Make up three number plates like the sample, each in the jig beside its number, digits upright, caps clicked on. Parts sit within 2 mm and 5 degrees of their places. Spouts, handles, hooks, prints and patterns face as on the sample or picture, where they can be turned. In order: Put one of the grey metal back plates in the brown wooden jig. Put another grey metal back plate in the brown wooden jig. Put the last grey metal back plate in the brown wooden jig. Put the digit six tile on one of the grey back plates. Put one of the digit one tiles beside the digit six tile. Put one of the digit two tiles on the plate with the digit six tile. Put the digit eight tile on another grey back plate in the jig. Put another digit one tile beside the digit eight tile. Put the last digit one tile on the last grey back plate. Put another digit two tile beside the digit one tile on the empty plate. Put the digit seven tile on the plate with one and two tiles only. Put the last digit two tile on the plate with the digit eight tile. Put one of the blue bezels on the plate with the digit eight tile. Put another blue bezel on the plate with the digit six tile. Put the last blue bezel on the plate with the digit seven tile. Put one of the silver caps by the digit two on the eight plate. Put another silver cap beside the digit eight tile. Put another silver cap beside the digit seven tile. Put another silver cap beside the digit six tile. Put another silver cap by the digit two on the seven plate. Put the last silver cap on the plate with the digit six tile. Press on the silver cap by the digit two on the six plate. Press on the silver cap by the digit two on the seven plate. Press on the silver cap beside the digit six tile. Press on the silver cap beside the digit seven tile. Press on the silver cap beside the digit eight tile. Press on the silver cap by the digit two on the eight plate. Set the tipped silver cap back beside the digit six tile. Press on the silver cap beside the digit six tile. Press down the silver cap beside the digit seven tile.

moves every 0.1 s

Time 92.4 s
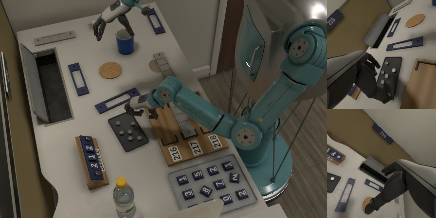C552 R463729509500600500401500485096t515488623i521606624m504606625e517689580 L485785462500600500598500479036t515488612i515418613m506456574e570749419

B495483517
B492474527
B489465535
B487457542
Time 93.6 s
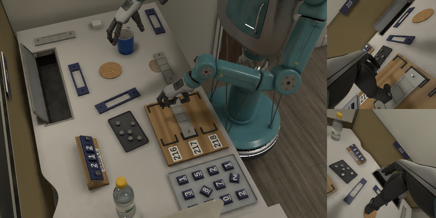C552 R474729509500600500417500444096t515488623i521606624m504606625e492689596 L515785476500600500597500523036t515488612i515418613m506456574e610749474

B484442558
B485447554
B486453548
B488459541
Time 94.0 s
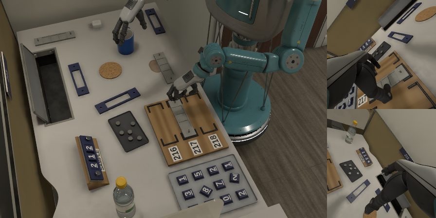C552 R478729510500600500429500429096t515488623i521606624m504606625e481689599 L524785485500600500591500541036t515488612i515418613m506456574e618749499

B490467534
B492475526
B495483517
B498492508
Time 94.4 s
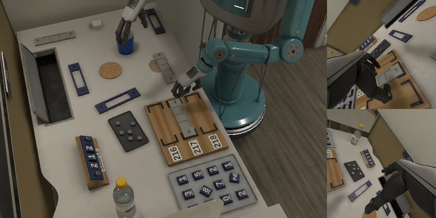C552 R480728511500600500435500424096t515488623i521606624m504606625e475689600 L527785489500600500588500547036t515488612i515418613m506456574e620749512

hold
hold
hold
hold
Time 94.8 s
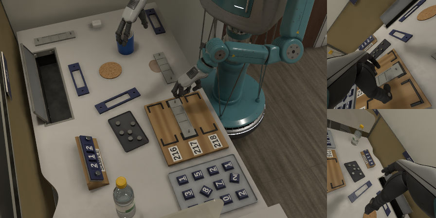C552 R480729511500600500435500424096t515488623i521606624m504606625e475689599 L528785489500600500588500547036t515488612i515418613m506456574e620749512

hold
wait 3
R500499500 L500499500
Re499502500 Le500503499
hold
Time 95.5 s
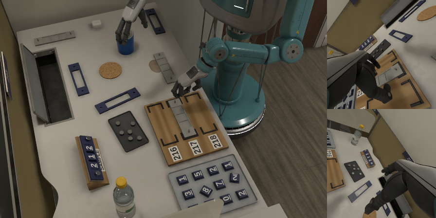C552 R480728511500600500435500424096t515488623i521606624m504606625e474689599 L527785489500600500588500547036t515488612i515418613m506456574e620750512

Re498504499 Le499507497
Re498504499 Le499508496
Re498506499 Le499510496
Re498505498 Le498509495
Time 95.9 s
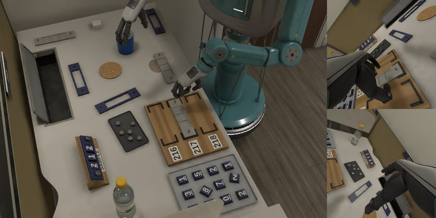C552 R480728511500600500435500424096t515488623i521606624m504606625e474691599 L527785489500600500588500547036t515488612i515418613m506456574e619753510

Re498506498 Le498511495
R500499500e497507498 L500499500e497512495
Re497508497 Le497513494
Re497508497 Le496513493
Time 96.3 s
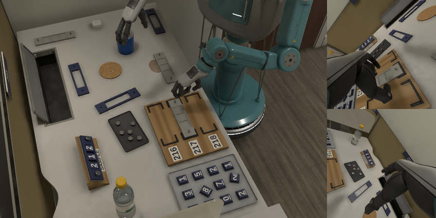C552 R480728511500600500434500424096t515488623i521606624m504606625e473694598 L527785489500600500588500547036t515488612i515418613m506456574e618758508

Re497509497 Le495514492
R500499500e497510496 Le495516492
Re496511496 Le494517492
Re497510495 L500499500e493517491
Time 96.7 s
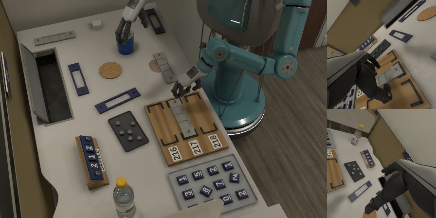C552 R480728511500600500435500424096t515488623i521606624m504606625e471698596 L528785489500600500588500547036t515488612i515418613m506456574e616765505

R500499500e497511495 Le492517491
Re497511495 Le491517491
Re497511495 Le490517491
Re497511494 Le490517490
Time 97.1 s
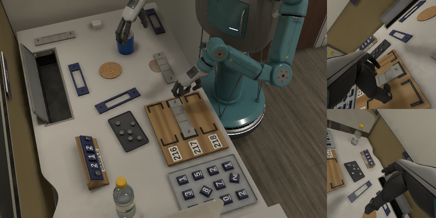C552 R480728511500600500435500424096t515488623i521606624m504606625e470703594 L528785489500600500588500547036t515488612i515418613m506456574e612772501

Re497511494 Le489516490
Re497511494 Le488516490
Re497511494 Le487516490
Re497511493 Le486516490
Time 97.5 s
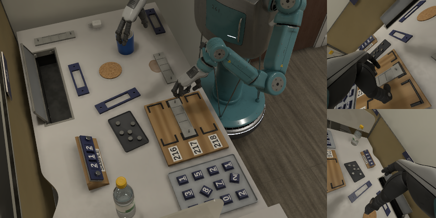C552 R480728511500600500435500424096t515488623i521606624m504606625e468708591 L528785489500600500588500547036t515488612i515418613m506456574e608779497

Re498511493 Le486515490
Re498510493 Le486514490
Re498510493 Le485514490
Re498510493 Le484514490
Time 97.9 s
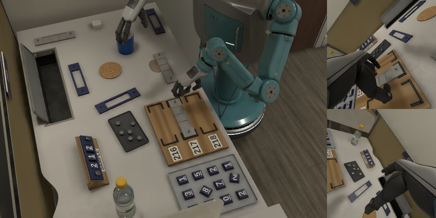C552 R480728511500600500434500424096t515488623i521606624m504606625e467712589 L528784489500600500588500547036t515488612i515418613m506456574e602785493

Re498510493 Le484512488
Re499510493 Le488507482
Re499510492 Le493500475
Re499510492 L500500500e497494470
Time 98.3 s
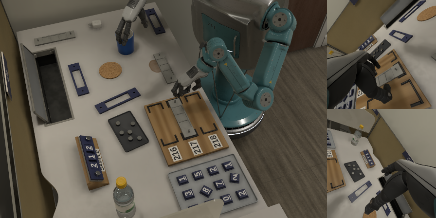C552 R480728511500600500435500424096t515488623i521606624m504606625e467717585 L528784489500600500588500547036t515488612i515418613m506456574e597789485

Re499510492 Le498492470
Re500510492 Le497492473
Re500510492 Le496493476
R500500500e500509493 L500500500e495495479
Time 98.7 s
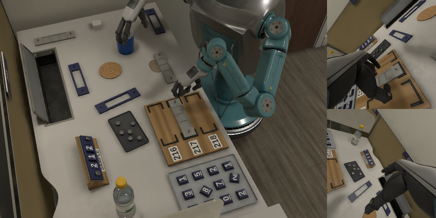C552 R480728511500600500435500424096t515488623i521606624m504606625e466721582 L528784489500600499588500547036t515488612i515418613m506456574e595785473

Re500509493 Le494496481
R500501500e501509493 L500501500e493497483
Re501509493 Le493497485
Re501507494 Le495496488
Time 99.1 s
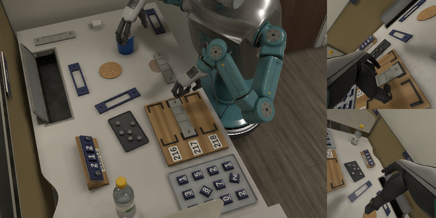C552 R480728511500600500435500424096t515488623i521606624m504606625e467725579 L528785489500600500588500547036t515488612i515418613m506456574e592784466

Re501505495 Le497496490
Re501505496 Le497497492
Re501504497 Le497499493
R500502500
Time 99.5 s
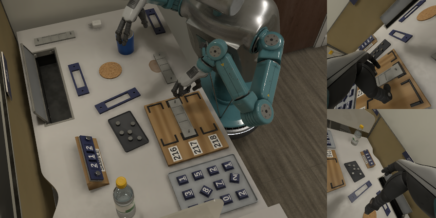C552 R480728511500600500435500424096t515488623i521606624m504606625e467727577 L528785489500600500588500547036t515488612i515418613m506456574e591782462

R500501500e500502499 L500501500e499499496
Le499499496
hold
hold
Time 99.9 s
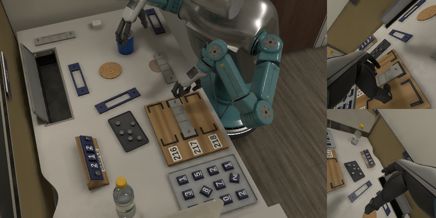C552 R480729511500600500434500424096t515488623i521606624m504606625e467727577 L528785489500600500588500547036t515488612i515418613m506456574e590782461

hold
hold
hold
hold
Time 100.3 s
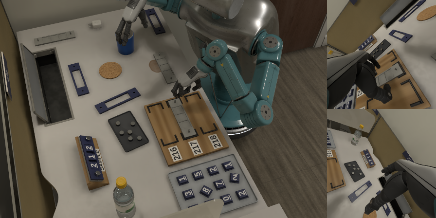C552 R480728511500600500435500424096t515488623i521606624m504606625e467727577 L528785489500600500588500547036t515488612i515418613m506456574e590782461

hold
R501496501 L500496500
R502487502e505488504 L501487501e502489503
R502479502499500501500e507481505 L501479502499500501500e505481507
R502475502e508480503 L501475502e506479509
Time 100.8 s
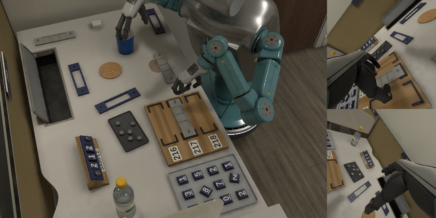C552 R481723512499600499435499424096t515488623i521606624m504606625e469722578 L528779490499600499588501547036t515488612i515418613m506456574e591777462

R500479499500500500500e508483500 L500479499500500500500e505483509
R497486497501500499500e506487499 L499486498501500499500e504488509
R497495497 L499494498e502496507
L499500499e500502503
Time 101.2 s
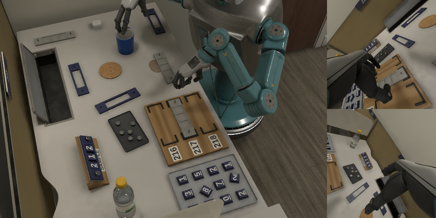C552 R480716511500600500435500424096t515488623i521606624m504606625e472717578 L528772489500600499588501547036t515488612i515418613m506456574e592772466

hold
hold
R501498501500500500500 L500498501500500500500
hold
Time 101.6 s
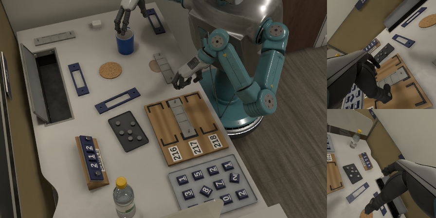C552 R480717511500600500434500424096t515488623i521606624m504606625e472717578 L528773489500600500588500547036t515488612i515418613m506456574e592772466

Rm500497500
Ri498500500m500480498
Ri496500500m500453483 L500500500
Ri495500500m502444459
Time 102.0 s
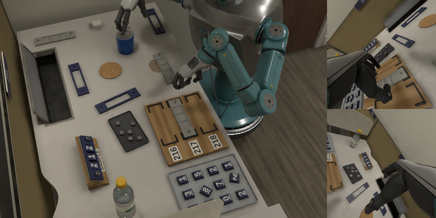C552 R480717511500600500434500424092t515488623i519606624m504584622e472717578 L527773489500600500588500547036t515488612i515418613m506456574e592772466

Rm502459454
Ri498500500m502483466
hold
Rm500499495
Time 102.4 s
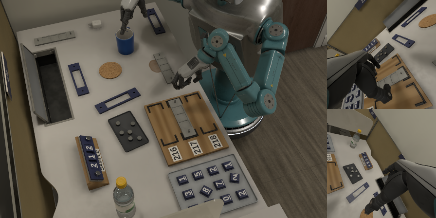C552 R480717511500600500434500424072t515488623i516605624m506544576e472717578 L527773489500600500588500547036t515488612i515418613m506456574e592772466

Rt500501500i499499500
R495504504500503500500t500506501i499493501
R488509509500507500500t500511501i500489501e491502511
R477516518500513500500t500514500i500486499e484504521
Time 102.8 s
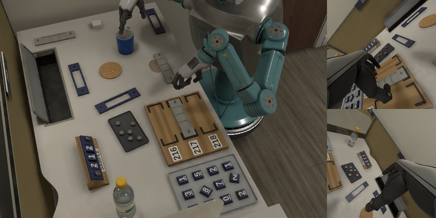C552 R478718513500600500431500428062t515493624i515598625m506543575e470718580 L528773489500600500588500547036t515488612i515418613m506456574e592772466

R469522526500518500500t500513496i500487492e480505529
R463526531500522500500t500512489i500489489e479506535
R460528532500523500500t500506492i500495492e483501540
R459529533500524500500i500497494e488497543
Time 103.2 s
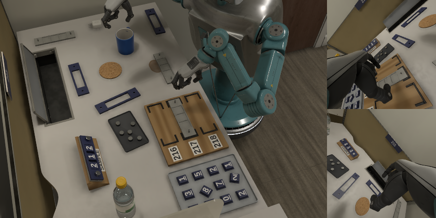C552 R463729525500600500413500452039t516509616i515583615m506543575e462719594 L527773489500600500588500547036t515488612i515418613m506456574e592772466

R459529533500524500500t500502498i500499499e490500539
R459529533500524500500t500505498i500496499m500500498e492503534
R459529533500524500500t500502497i500501500m500501500e492508529
R459530533501524500500t500502499i500498499m500500499e491514524
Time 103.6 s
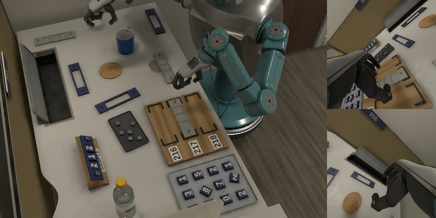C552 R445742539500600499401500486034t516513614i515580614m506543573e458721610 L528773489500600500588500547036t515488612i515418613m506456574e592772466

R459529533501524500500t500504500i501496499m500500498e491517521
R460528533500524500500t500499500i500501500m501500500e492517519
R459529533500524500500t500499498i500502499m500500501e493517517
R459530533501524500500e494516514
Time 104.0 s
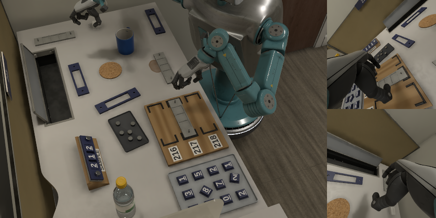C552 R428754553500600500402500521034t516513613i516580613m506544573e455728618 L527773489500600500588500547036t515488612i515418613m506456574e592772466

R459529533501524500500e497510513
R460529533500524501500e498508512
R460529533500523501500e497511509
R459529533500523500500
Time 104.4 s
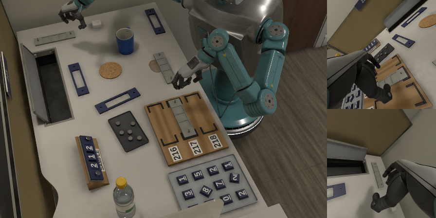C552 R410767568500600500416500554035t515512611i516581612m506544574e453733623 L527773489500600500588500547036t515488612i515418613m506456574e592772466

R459529532500524500500
R459529532500524501500
R460529533501524501500
R460531533501523501500
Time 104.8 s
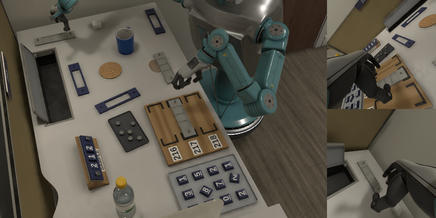C552 R395778580501600500436500577035t515512611i516581612m506544574e451739620 L527773489500600500588500547036t515488612i515418613m506456574e592772466

R461533531500522501500
R467536525500519501500
R475538519500515501500
R485534511500508501500
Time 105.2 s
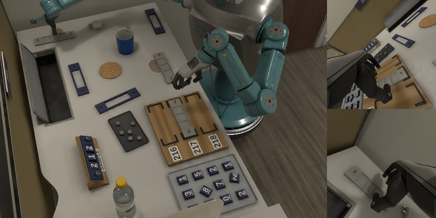C552 R379795594500600500465500594035t515512611i516581612m506544574e450747609 L527773489500600500588500547036t515488612i515418613m506456574e592772466

R494526503500503500500
R499514499
hold
R500501499
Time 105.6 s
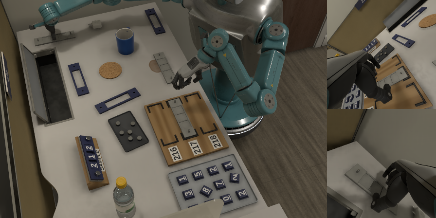C552 R377802595500600500468500595035t515512611i516581612m506544574e450751606 L527773489500600500588500547036t515488612i515418613m506456574e592772466

hold
hold
hold
R502502499
R504504499500501501500e498496506
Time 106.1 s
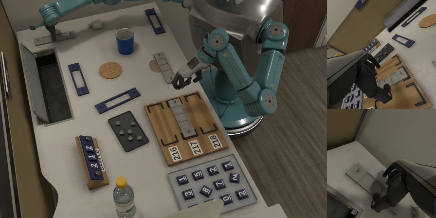C552 R378802594500600500468500595035t515512611i516581612m506544574e450751606 L527773489500600500588500547036t515488612i515418613m506456574e592772466

R503507499
R502509499
R501510499
R501509500
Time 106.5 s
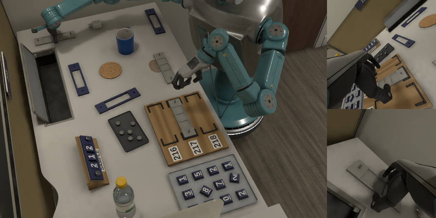C552 R379806594499600500469500595035t515512611i516581612m506544574e449752608 L527773489500600500588500547036t515488612i515418613m506456574e592772466

R500507500
R500505500
hold
R500501500
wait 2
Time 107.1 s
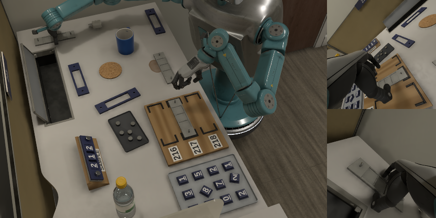C552 R379808594499600500469500595035t515513611i516581612m506544574e449753608 L528773489500600500588500547036t515488612i515418613m506456574e592772466

R500502500t501505495i501495495 L505493495e508491496
R500503500 L510485490e517481491
R500503500 L518475483e529469488
R500502500t500504499i500497500 L523467477e538461488
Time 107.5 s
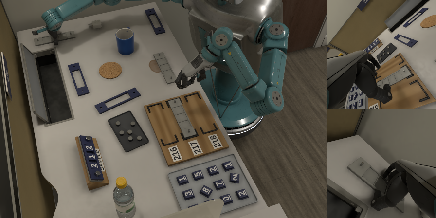C552 R379809594500600500469500595028t516517607i517577607m506544574e449753608 L532767485500600500588500547036t515488612i515418613m506456574e599765463

R500502500i500496499 L526463475e542458492
R500501500t500510498i501489497m500500497 L524466477e538462497
R500495500t501517496i502483494 L518474482501500500500e530472500
R500486500t502519495i503483494m500500497 L512483488e522482501
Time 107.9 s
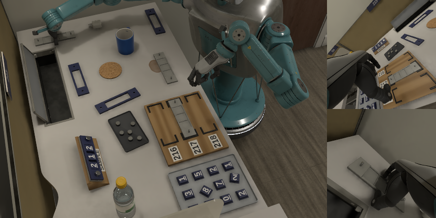C552 R379808594500600500469500595027t516518607i516576607m506544572e449753608 L541753476500600500588500547036t515488612i515418613m506456574e615749461

R501471499500499500500t502519494i503482493m500500497 L506492494e510491501
R504458497500496500500m500500497 L502497499e503498500
R510450493500489500500t501519493m500500497 Le500499500
R515448489500482500500m500500497
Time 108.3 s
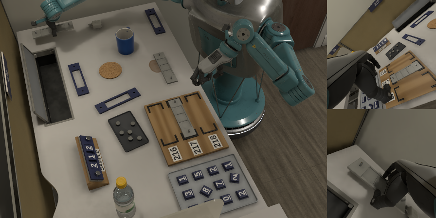C552 R381792592499600500461500592026t517519608i516576607m506544568e450745612 L543751474500600500588500547036t515488612i515418613m506456574e617747461

R520452485500477500500
R523458482500474499500m501500497
R524461481500473499500
R524463482500472499500m500500497e507486521
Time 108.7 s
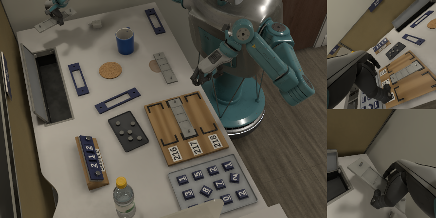C552 R390773585500600500431500572026t517519608i516576607m507544565e452738624 L543751474500600500588500547036t515488612i515418613m506456574e617747461

R524463482500472500500
R524464482500473500500
R522466483500474499500t500519493m500501499
R519469484500477499500
